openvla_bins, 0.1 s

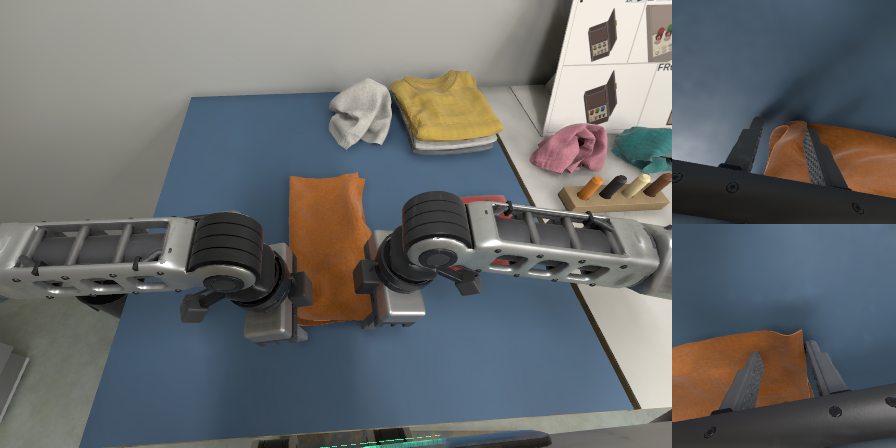R 46 119 489, -24 54 80, 8 84 -54, 47. L -55 134 480, 22 52 82, -7 -84 55, 44. Base. Head -5 55. Camera 545, 0 -58 -82

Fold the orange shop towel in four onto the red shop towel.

128 127 128 128 128 128 102 128 127 129 127 128 128 90 128 128 128 128 128
